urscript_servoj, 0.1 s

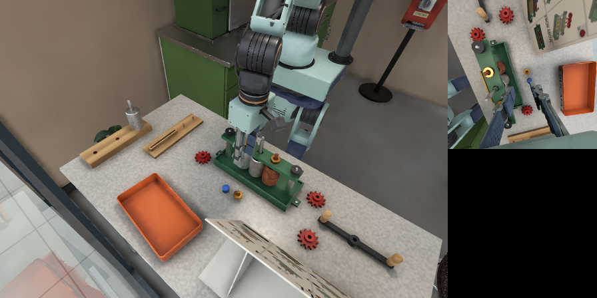R joints -8 26 4 111 -3 42 107, 479 85 185, 2 0 -100, 100 -5 2, 40. Torso joints 437. Base. Camera 857 280 671, -55 -38 -75, -60 80 2
servoj([-0.1349, 0.4605, 0.0683, 1.9360, -0.0546, 0.7315, 1.8592])
rq_move(181)
set_torso([0.437])
set_base([0.000, 0.000, 0.0000])

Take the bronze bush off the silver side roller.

servoj([-0.1091, 0.3354, 0.0668, 2.0447, -0.0403, 0.7556, 1.8244])
